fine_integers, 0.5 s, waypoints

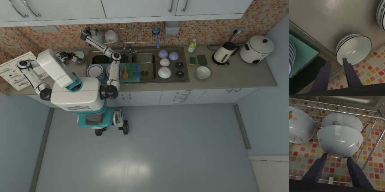R 723 -25 378, 85 -1 -53, 1 100 0, 60. L 599 206 125, 53 -9 -84, 50 84 22, 36. Base. Camera -401 -489 1350, 39 0 -92, -4 -100 -2
72310,-2477,37762,151,21307,-51,6040,59857,20618,12481,7567,24654,952,3553,0,0,0

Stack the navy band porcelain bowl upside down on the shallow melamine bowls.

73239,-2234,34559,6,22007,-169,5080,62939,19569,8361,7253,22357,136,3553,-1,1,1
